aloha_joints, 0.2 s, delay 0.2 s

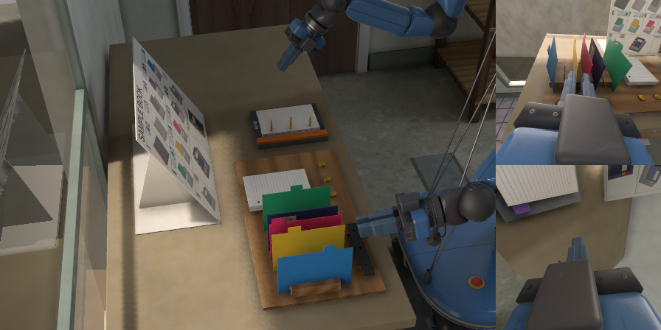R joints -5 7 110 0 -77 -86, 603 -169 108, 65 5 -76, 76 0 65, 0. L joints 46 2 94 70 -56 -79, 552 458 107, 97 -11 -23, -14 -99 -10, 14. Torso joints 658. Base. Camera 877 1413 1109, -8 -76 -64, -99 14 -5
[0.805, 0.037, 1.638, 1.216, -0.972, -1.382, 0.15, -0.091, 0.123, 1.921, -0.005, -1.339, -1.497, 0.00, 0.658, 0.000, 0.000, 0.000]

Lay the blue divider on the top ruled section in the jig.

[0.854, 0.110, 1.450, 1.422, -0.869, -1.497, 0.15, -0.091, 0.123, 1.919, -0.006, -1.338, -1.497, 0.00, 0.658, 0.000, 0.000, 0.000]
